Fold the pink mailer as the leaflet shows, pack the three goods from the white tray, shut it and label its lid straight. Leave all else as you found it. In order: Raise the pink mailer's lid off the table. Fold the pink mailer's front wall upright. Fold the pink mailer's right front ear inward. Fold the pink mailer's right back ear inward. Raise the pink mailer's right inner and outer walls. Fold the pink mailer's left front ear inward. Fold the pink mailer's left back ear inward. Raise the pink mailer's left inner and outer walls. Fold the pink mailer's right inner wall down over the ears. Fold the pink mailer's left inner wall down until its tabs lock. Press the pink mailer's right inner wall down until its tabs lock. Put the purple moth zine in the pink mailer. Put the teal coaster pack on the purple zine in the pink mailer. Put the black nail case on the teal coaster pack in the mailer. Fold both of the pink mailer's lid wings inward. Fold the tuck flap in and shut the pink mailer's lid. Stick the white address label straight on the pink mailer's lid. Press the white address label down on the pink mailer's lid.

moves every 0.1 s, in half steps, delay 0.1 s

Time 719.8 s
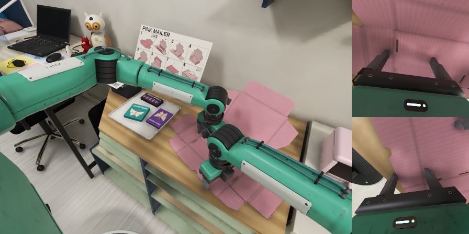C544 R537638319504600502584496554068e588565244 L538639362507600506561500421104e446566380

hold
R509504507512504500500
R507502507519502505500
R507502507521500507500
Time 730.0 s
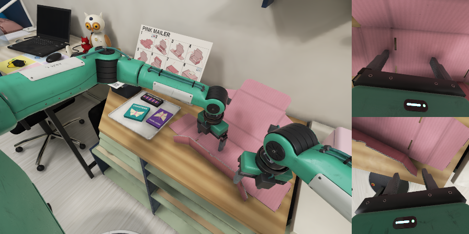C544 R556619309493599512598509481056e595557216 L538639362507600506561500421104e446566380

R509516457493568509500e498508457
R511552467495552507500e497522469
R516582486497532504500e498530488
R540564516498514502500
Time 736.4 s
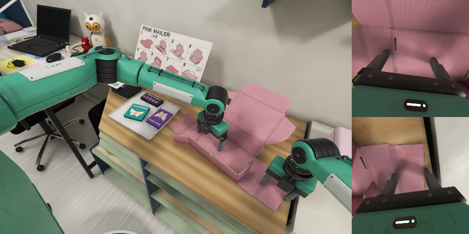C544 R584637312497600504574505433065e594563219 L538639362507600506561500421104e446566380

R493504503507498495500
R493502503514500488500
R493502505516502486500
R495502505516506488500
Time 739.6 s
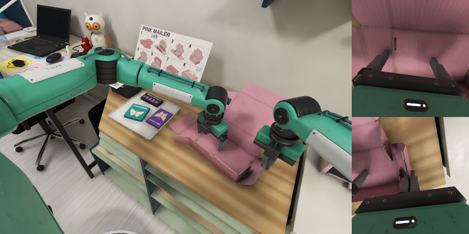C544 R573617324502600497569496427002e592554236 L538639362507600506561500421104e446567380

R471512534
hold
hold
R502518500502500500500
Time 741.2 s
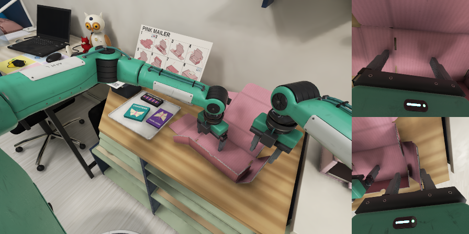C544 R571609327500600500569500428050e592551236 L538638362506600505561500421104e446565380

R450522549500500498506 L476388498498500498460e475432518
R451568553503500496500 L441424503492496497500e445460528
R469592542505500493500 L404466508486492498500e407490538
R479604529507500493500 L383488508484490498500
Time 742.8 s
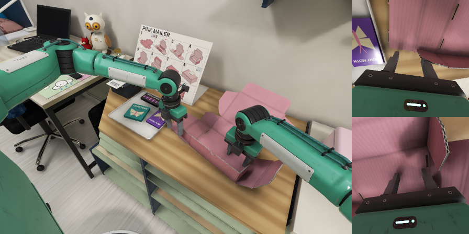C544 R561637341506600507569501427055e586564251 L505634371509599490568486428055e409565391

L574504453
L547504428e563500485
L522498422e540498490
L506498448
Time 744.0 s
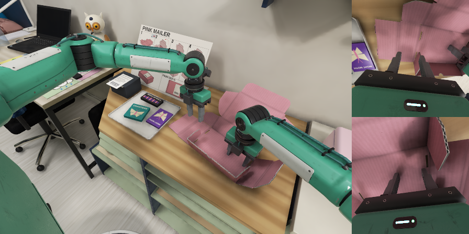C544 R561637341506600507569501427055e586564251 L523620374510599489567485428044e425560389

L553514603498500500500e570508476
L559518588498500502500e590510465
L561520576498500502500e604508455
L550534556502500502500
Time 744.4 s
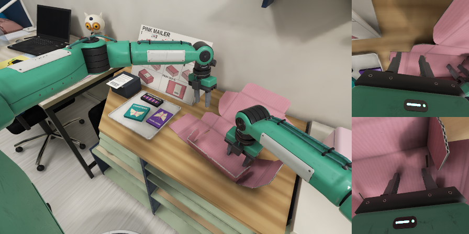C544 R561637341506600507569501427055e586564251 L534622400510598485567482428044e439561384

L526570528505500505500
L496580497508500503500
L469548467508498499500
L450512446507498495500
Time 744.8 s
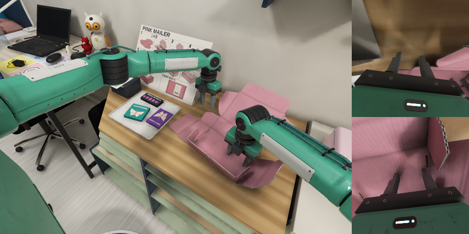C544 R561637341505600506569501427055e586564251 L539634407507599487568485428044e451567377

L447500435503500490500e403500542
L455506422502502490512e419502530
L477506415505500491500e445502518
L507500414505500493500e487502504
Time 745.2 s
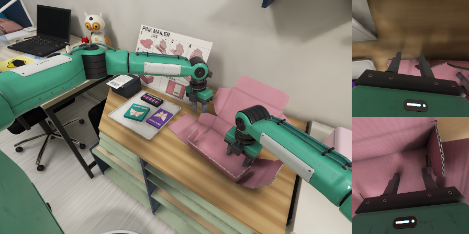C544 R561637341506600506569501428055e586564251 L529634395514599491568484428051e431567387

L538506423506500501500e536502487
L559512442505500505500e568502476
L575510471503500505500e582500468
L566500490e569500470
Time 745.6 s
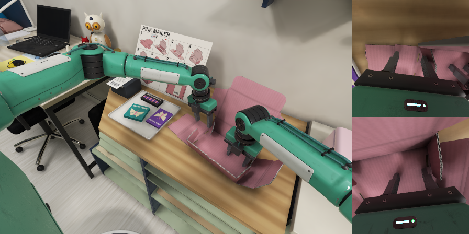C544 R561637341506600507569501428055e586564251 L535634380517598495567485428055e434566385

L537496498
hold
hold
hold
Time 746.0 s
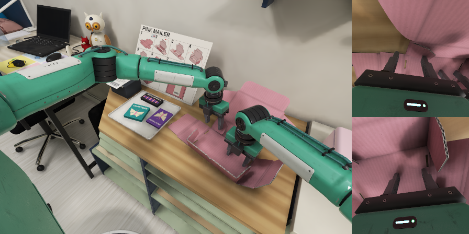C544 R561637341505600506569501428055e586564251 L544634378516599495567486428056e443566382

hold
hold
L500502502
hold
L500502502
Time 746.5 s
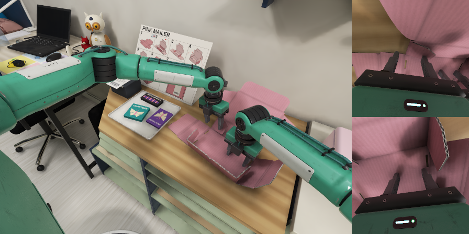C544 R561637341505600507569501428055e586564251 L544634378516599496567486427056e443566382

hold
hold
L475462490502498500500
L448426482502496500500
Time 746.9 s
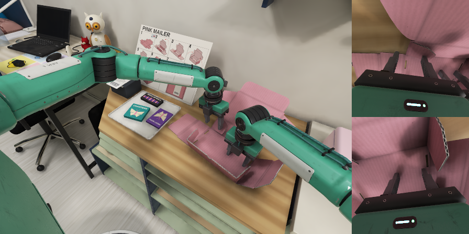C544 R561637341505600507569501428055e586564251 L543633378516599496568486428056e443566382

L427416487502498500500
L415434497501502506500
L404464518498506512500e425472525
L398500533498510516508e430486520
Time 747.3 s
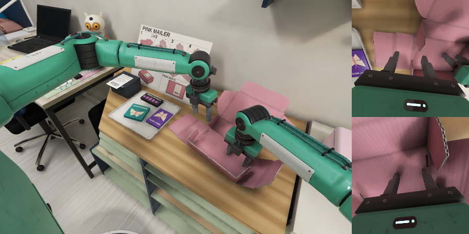C544 R561637341506600507569501428055e586564251 L527618376514599498568489428056e429559388

L411540539498510514500e439510513
L430572536497508510500e454526507
L455588528497504506500
L477584521
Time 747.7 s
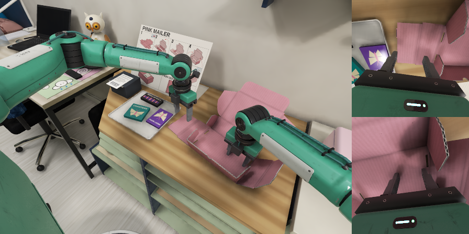C544 R561637341506600507569501428055e586564251 L509628384506600495564492424064e416559391

L490566511
L497544504
L500522500
hold
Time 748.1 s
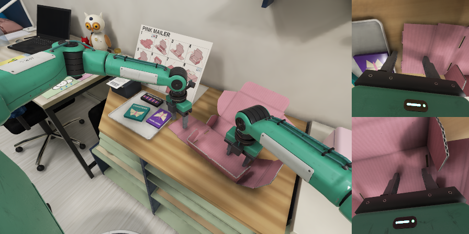C544 R561637341506600507569501428055e586564251 L507639386505600495564493424064e414566391

hold
L507508497
L511504496498502500500
L516502488498502498500
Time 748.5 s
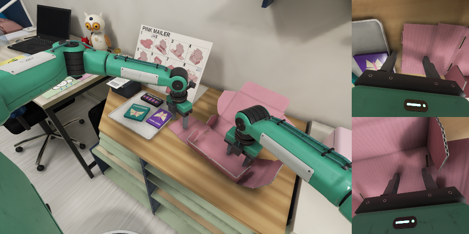C544 R561637341506600507569501428055e586564251 L507639386504600496564494424065e415566391

L521502485
L514502488
L507502493
hold
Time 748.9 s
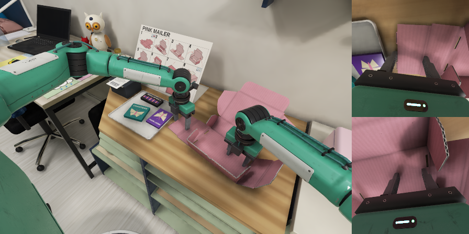C544 R561637341506600506569501428055e586564251 L510639384504600496564494423065e417566390

hold
L505502495505500491500
L505502495511500483500
L505500495513498482500
L507500497511492483500
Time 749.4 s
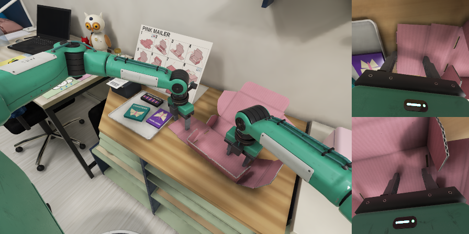C544 R561637341506600507569501428055e586564251 L510639384508600500564495423065e414566391

L510500500504480488500e492500501
L512500504495470493500e500500500
L510492502493478495500
L507484497495490493500
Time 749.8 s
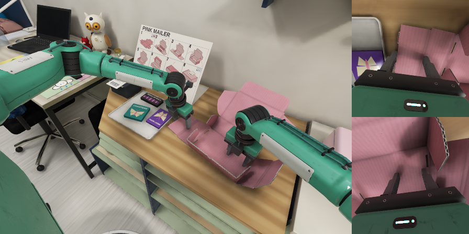C544 R561637341506600507569501428055e586564251 L511639385516598508571494430065e412566391

L507474495495496493500
L507472493493498493500
L510470489493500493500
L512472486495502495500
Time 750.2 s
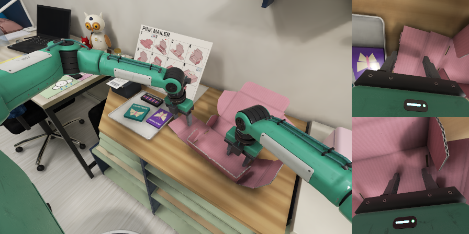C544 R561637341506600506569501428055e586564251 L511635385519598505576488436065e410565391

L515474482494502497500
L517476478496504501479
L517486478497508508500
L517496478498512512466
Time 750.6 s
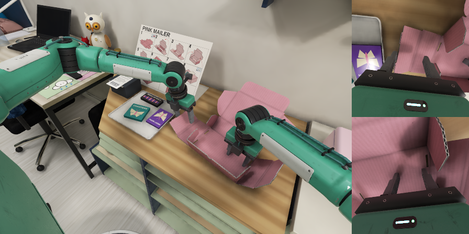C544 R561637341506600506569501428055e586564251 L513629383520598502575486435062e411563391

L515510482498510516500
L510518487499506518500
L510524489499506520500
L507524491499506518471
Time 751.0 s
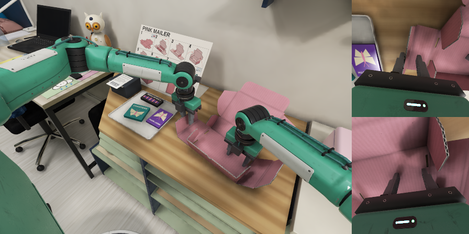C544 R561637341506600507569501428055e586564251 L516629379511599500572492431029e420563390

L503518496500502512500
L497510504
L500504500
L500498498
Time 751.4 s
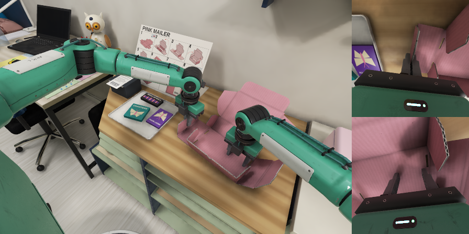C544 R561637341506600507569501428055e586564251 L516634379500600501570501429002e425564389

L505478495e504484501
L512456488
L521446479
L529450470
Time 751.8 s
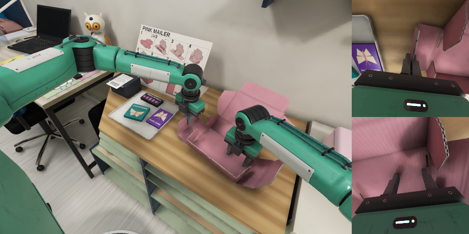C544 R561637341506600507569501428055e586564251 L516629379500600501570501429002e426561389

L536460463
L541470458
L543484454
L541494456e543496484
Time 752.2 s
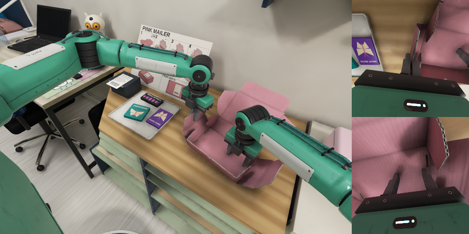C544 R561637341506600507569501428055e586564251 L521620373499600502570502429002e432556387

L529504470
hold
hold
hold
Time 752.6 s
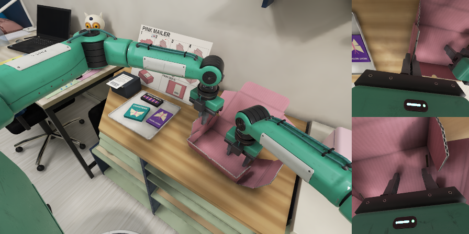C544 R561637341506600507569501428055e586564251 L528617366500600501570501429002e438555385

L500508500498500500540
L500508500500500500540
L500508500500500500540
L500500500500500500521
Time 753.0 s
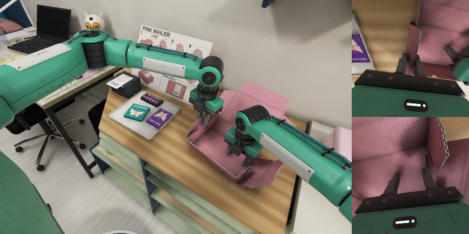C544 R561637341506600507569501428055e586564251 L528618366500600501570501429029e438556385

hold
hold
L493488507
L481468519
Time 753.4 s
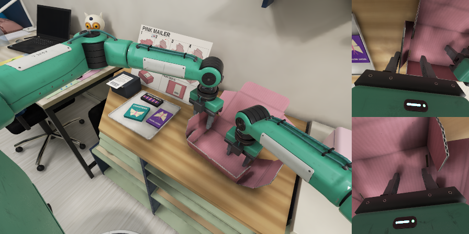C544 R561637341506600507569501428055e586564251 L528619366500600501570501429051e438556385

L476444525
L481426519
L505444521493502503487
L540496528482506511500
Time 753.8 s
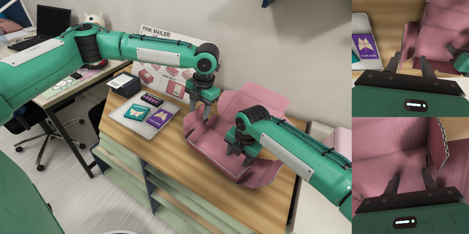C544 R561637341506600507569501428055e586564251 L524608370500600501570500429050e433551387

L563538538475508516500
L571552541475508516500e601530449
L556552531480506513500
L534558515486504510500
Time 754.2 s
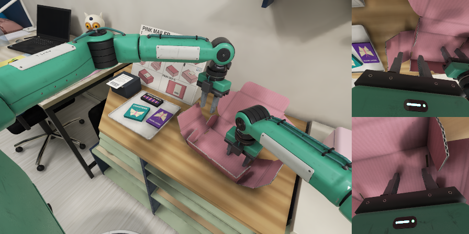C544 R561637341505600506569501428055e586564251 L535611378490598485567495426038e448554380

L514564502493502505500
L499564494
L498552486504488513485
L508538477510466538500
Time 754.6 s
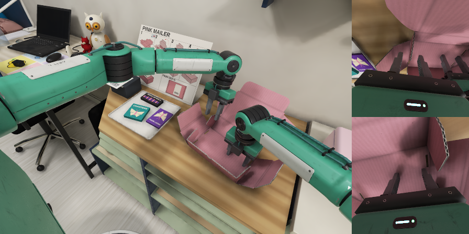C544 R561637341505600507569501428055e586564251 L539624379485596478566493425038e457562374

L513528466515458549500
L506528458514464543500
L492522472508476528477
L483510493504488513500
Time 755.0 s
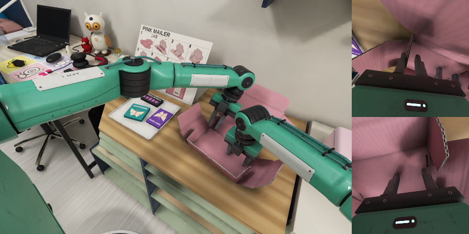C544 R561637341505600507569501428055e586564251 L541631372463590479581520445023e473566359

L485502504
hold
L492506499505502495500e478494523
L490512497517502482500e445488556
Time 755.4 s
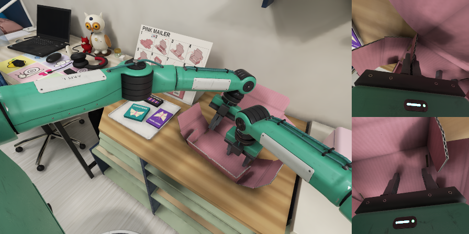C544 R561637341505600507569501428055e586564251 L539631372459589479582526450002e473566359

L489514494526500474500e431484568
L489518494531500468500
L489518494531500468500
L488518496533500467500
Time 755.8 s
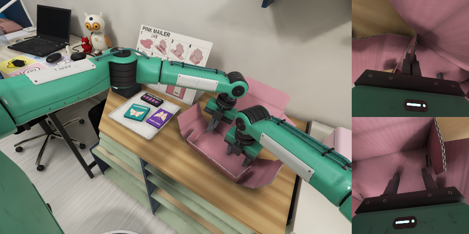C544 R561637341506600507569501428055e586564251 L538633371474596493586520453002e459563372

L490518497533500467500
L492518499533500469500
L492520499529498472500e473492516
L494522499519498483500e485500508
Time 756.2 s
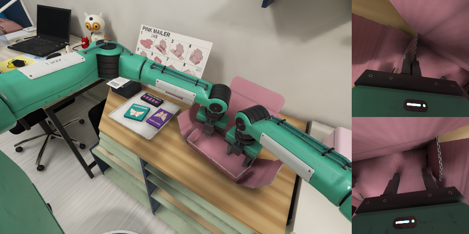C544 R561637341506600507569501428055e586564251 L537637369501598519589508456002e448561380

L496526499e500512498
L496524499
hold
hold
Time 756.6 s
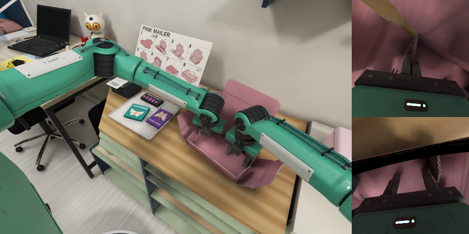C544 R561637341506600507569501428055e586564251 L537638369512595530590502457002e446560381

R500478498
R500430498
R500388502e506440499
R501382496498498498503
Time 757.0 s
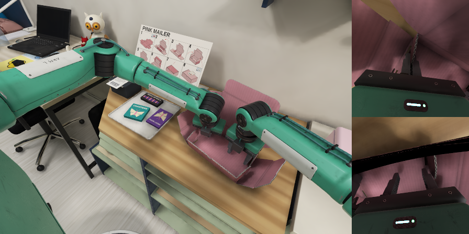C544 R561631341506600506569500428056e586561251 L537638369512594530590502457002e446560381

R507394481498484500503
R514416460496466499500
R520452434494448499500
R523484418492436499500
